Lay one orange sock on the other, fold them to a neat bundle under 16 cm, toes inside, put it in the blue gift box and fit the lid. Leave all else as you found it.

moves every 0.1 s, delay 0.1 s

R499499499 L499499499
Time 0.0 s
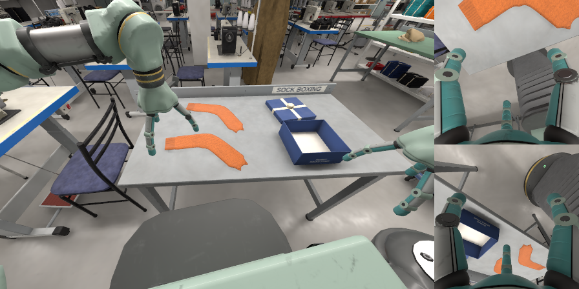C548 R605579294500600500402500480142t500418647i571541647m429541647e644538239 L465574330500600500598500520142t500582647i571459647m429459647e403520297 E489548

B502500496
B506500486
B511501471
B516501457
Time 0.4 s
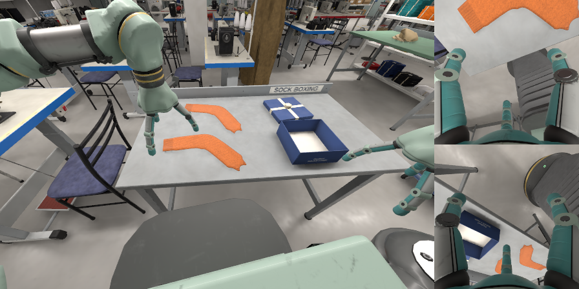C548 R605579295500600500402500480142t500418647i571541647m429541647e644538240 L465573331500600500598500520142t500582647i571459647m429459647e403521298 E489548

B522501445
B526501436
B528501429
B529500425
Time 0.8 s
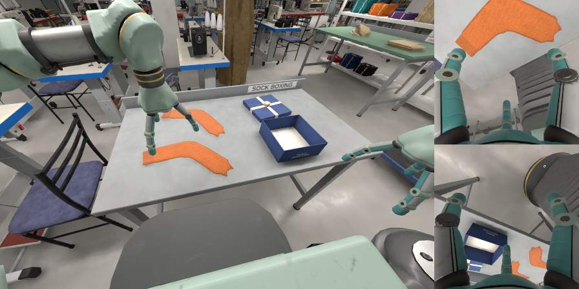C548 R605579295500600500402500480142t500418647i571541647m429541647e644538239 L465574331500600500598500520142t500582647i571459647m429459647e403521297 E489548

R500498497 B530500424
B529501426
B527501431
B524501439
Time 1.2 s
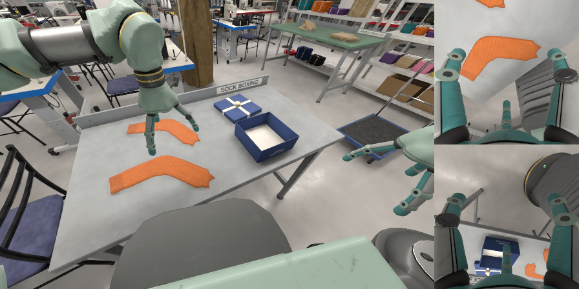C548 R605579294500600500402500480142t500418647i571541647m429541647e644538238 L465574330500600500598500520142t500582647i571459647m429459647e403520297 E489548

B520501450
B514500464
B508500478
hold
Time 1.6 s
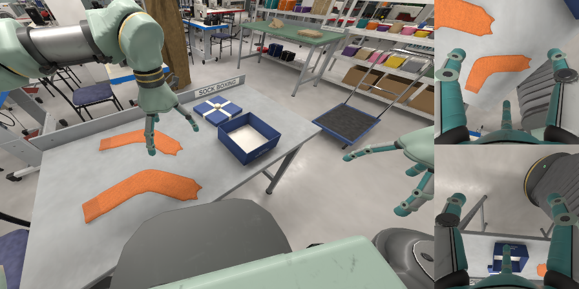C548 R605579294500600500402500480142t500418647i571541647m429541647e644538238 L465574330500600500598500520142t500582647i571459647m429459647e403520296 E489548

L499498497
hold
hold
hold
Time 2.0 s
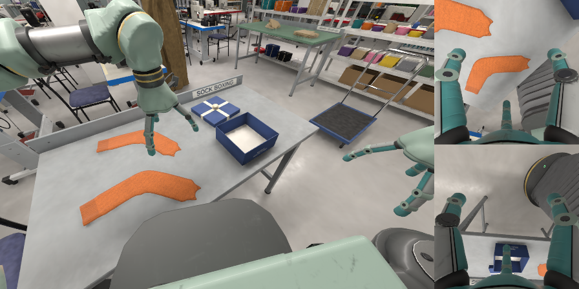C548 R605579294500600500402500480142t500418647i571541647m429541647e644538239 L464573330500600500598500520142t500582647i571459647m429459647e403520297 E489548

hold
hold
hold
hold
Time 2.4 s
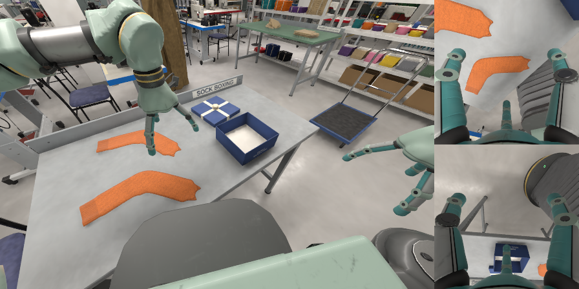C548 R605579294500600500402500480142t500418647i571541647m429541647e644538239 L465574330500600500598500520142t500582647i571459647m429459647e403520297 E489548

hold
hold
R487500504500497500500t500506500i495497500m505497500 L492501502500497500500t500494500i495503500m505503500
R472501510500493500500t500512500i490494500m510494500 L483502505500494500500t500488500i489506500m511506500
R455502517500489500500t500511500i490494500m510494500 L473504509500490500500t500489500i490506500m510506500
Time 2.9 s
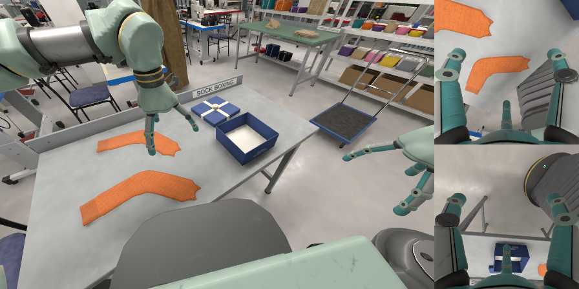C548 R603579295500600500402500479140t500422647i568539647m433539647e644539244 L463574331500600500598500521140t500578647i568461647m432461647e402521296 E489548

R444503522500487500500t500509499i491495499m509495499 L466506511500488500500t500491500i491505500m509505500
R439504524500486500500t500506500i491495500m509495500 L463507512500486500500t500494500i490506500m510506500
R437504524500485501500t500505500i490495500m510495500e469538607 L462507513500485500500t500495500i490506500m510506500
R436504524500485501500t500506500i490494500m510494500e461524597 L462506513500485500500t500495500i491505500m509505500
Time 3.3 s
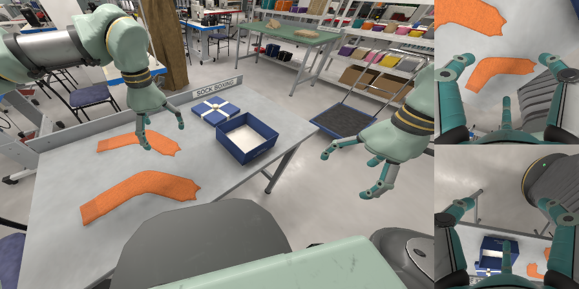C548 R585581303500600499407500464113t500434647i555532647m445532647e639551276 L453576335500600499594500535112t500566647i555468647m445468647e395523293 E489548

R436503524501485500500t500507500i490494500m510494500e456507585 L462506512501485500500t500493500i490506500m510506500
R436503523501484500500t500508500i490494500m510494500e452496575 L462506512501486500500t500492500i490506500m510506500
R436503524501484500500t500508500i490494500m510494500e450494567 L461507512501486500500t500492500i490506500m510506500
R437503524500485500500t500508500i490494500m510494500e447495560 L461507513500486500500t500492500i490506500m510506500
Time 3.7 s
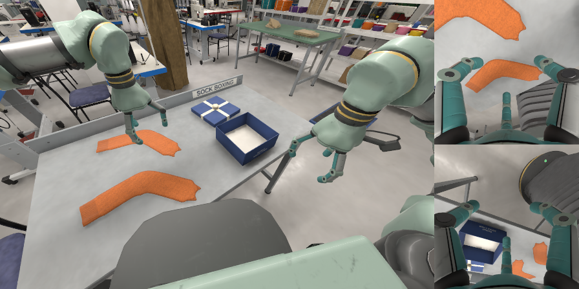C548 R561582312500600500416500446085t500444647i541524647m459524647e624552303 L438579340500600500585500552085t500556647i541476647m459476647e390525289 E489548

R437504524500485500500t500508500i490494500m510494500e445493553 L462506513500485500500t500491500i490506500m511506500e493505497
R437504524500485501500t500508500i489494500m511494500e444494547 L463506513500485500500t500491500i489506500m511506500e492509496
R437504524500485501500t500511500i490495500m510495500 L463506512500485501500t500489500i490505500m510505500e493509496
R437503524501485501500t500512500i495497500m505497500 L462506512501486501500t500488500i495503500m505503500e493508496
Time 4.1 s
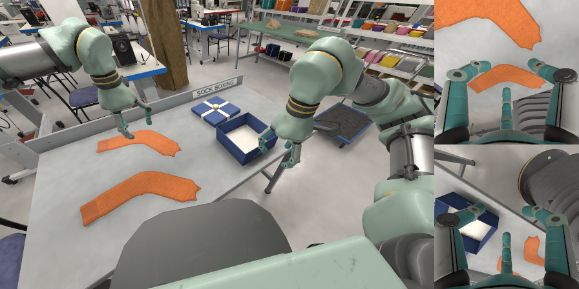C548 R542584320500600499425500433063t500453647i531518647m469518647e605550320 L427581344500600499576500565062t500547647i531482647m469482647e386528286 E489548

R437504524501485501500t500512500i497498500m503498500 L462506512501486501500t500488500i497502500m503502500
R437504524501484501500t500505500 L462507513501486500500t500497499i497502499m503502499
R437504525501484501500t500508497i487492495m513492495 L463507513500485500500t500491497i487508495m513508495
R438504525501485500500t500504500i499500500m501500500 L463506513500485500500t500496500i499500500m501500500
